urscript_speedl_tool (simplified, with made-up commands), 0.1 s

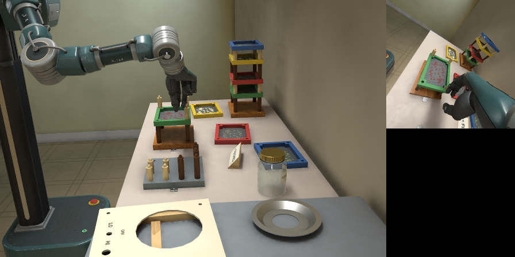R -59 313 1107, 0 100 1, 30 -1 95, 23, tips 15 28 124, 23 66 125, 6 66 125, -10 40 65, -22 40 58. Base. Camera 469, -1 33 94, 100 4 0

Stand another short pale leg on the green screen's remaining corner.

speedl(in_tool([-0.002, -0.199, 0.075, -0.01, 0.02, 0.48]), a=5)
rq_move(194)
set_thumb([0.000, 0.000, 0.000])
set_index([0.000, 0.000, 0.000])
set_middle([0.000, 0.000, 0.000])
set_ring([0.000, 0.000, 0.000])
set_little([0.000, 0.000, 0.000])
set_base([0.000, 0.000, 0.00])
